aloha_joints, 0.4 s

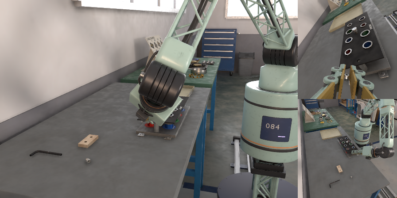R joints 23 55 86 -39 87 15, 591 -472 893, -77 -36 -53, 2 81 -59, 12. Torso joints 37. Base. Camera 1432 -188 1218, -91 -30 -29, -31 95 -1
[0.402, 0.951, 1.496, -0.688, 1.521, 0.265, 0.07, 0.037, 0.000, 0.000, 0.000]

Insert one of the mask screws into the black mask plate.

[0.348, 1.039, 1.544, -0.831, 1.697, -0.191, 0.00, 0.037, 0.000, 0.000, 0.000]
